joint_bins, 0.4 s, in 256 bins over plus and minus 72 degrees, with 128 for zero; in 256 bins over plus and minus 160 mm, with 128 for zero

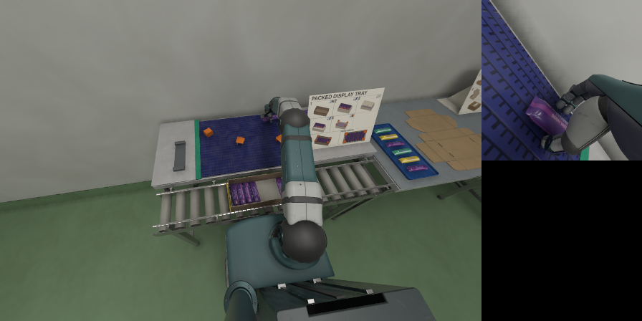R joints 10 69 54 15 -20, 826 -129 879, 8 -22 -97, 99 10 5, 50, tips 15 14 124, 21 79 126, 4 79 125. Torso joints 670. Base. Head -7 56. Camera 11 164 1610, 56 -7 -83, -12 -99 0

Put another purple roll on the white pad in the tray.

130 131 120 138 128 133 128 128 128 128 128 128 128 128 128 128 128 128 128 128 128
